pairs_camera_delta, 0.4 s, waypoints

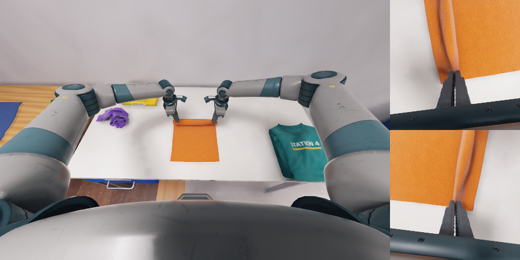R 123 -61 853, -11 53 84, 1 -85 53, 4. L -119 -66 864, 10 54 84, -1 84 -54, 4. Base. Head 0 57. Camera 1567, 0 -54 -84

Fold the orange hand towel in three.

R: position x=+0 y=+44 z=+13 rotation rx=+0.0 ry=+0.0 rz=+0.1 grip=-4 | L: position x=+0 y=+39 z=+12 rotation rx=+0.0 ry=-0.1 rz=-0.1 grip=-4 | base forward=+0 left=+0 turn_left=+0.0 | head pan=-0.1 tilt=+0.0
